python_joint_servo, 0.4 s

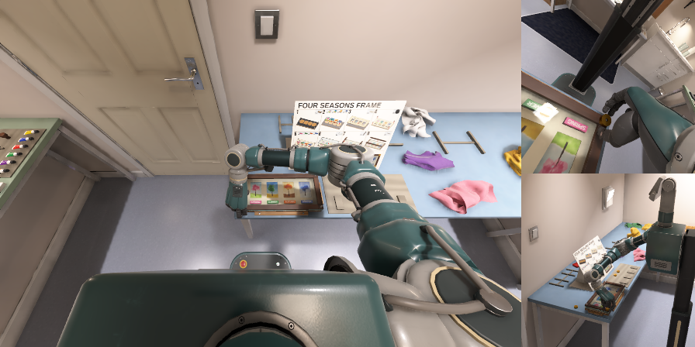R joints 57 14 -94 86 95 -84 -105, 325 66 832, 1 1 -100, -100 7 -1, 29, tips 15 25 124, 24 68 125, 7 69 126, -10 40 66, -21 39 60. Torso joints 793. Base. Head 0 62. Camera 118 -2 1495, 47 0 -88, 0 -100 0
arm.servo_j([1.003, 0.240, -1.647, 1.505, 1.653, -1.465, -1.831])
arm.gripper.move(0.029)
arm.move_thumb(0.015, 0.025, 0.124)
arm.move_index(0.024, 0.068, 0.125)
arm.move_middle(0.007, 0.069, 0.126)
arm.move_ring(-0.010, 0.040, 0.066)
arm.move_little(-0.021, 0.039, 0.060)
torso.move(0.793)
base.move(0.000, 0.000, 0.000)
head.move(0.001, 1.081)

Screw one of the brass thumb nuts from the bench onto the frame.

arm.servo_j([1.091, 0.025, -1.821, 1.417, 1.561, -1.729, -2.382])
arm.move_thumb(0.014, 0.025, 0.124)
arm.move_middle(0.007, 0.069, 0.125)
